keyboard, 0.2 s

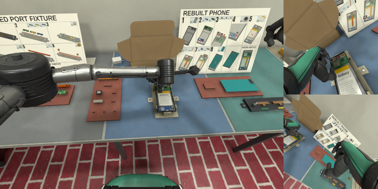R 358 204 294, 0 100 -1, -17 1 98, 24, tips 17 20 106, 16 73 108, 6 44 74, -10 40 66, -21 39 59. L 74 445 389, 2 100 5, 13 5 -99, 17, tips 17 -24 106, 17 -70 108, 6 -43 74, -10 -40 66, -21 -39 59. Base. Head 0 45. Camera 495, 0 80 60, 100 0 0

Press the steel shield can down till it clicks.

R> x1 L> d4 f1 s8 k2 x1
